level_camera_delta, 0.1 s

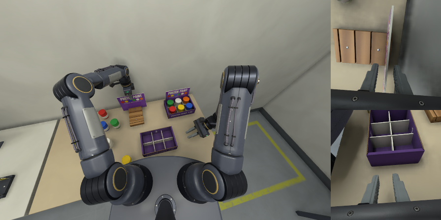R 153 689 282, -73 66 -18, -24 0 97, 24. L -260 627 558, 0 100 0, -24 0 97, 28. Base. Head -1 55. Camera 788, 0 82 57, 100 0 0

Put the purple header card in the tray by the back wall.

R500500500 L500500501500500500474 B500500500
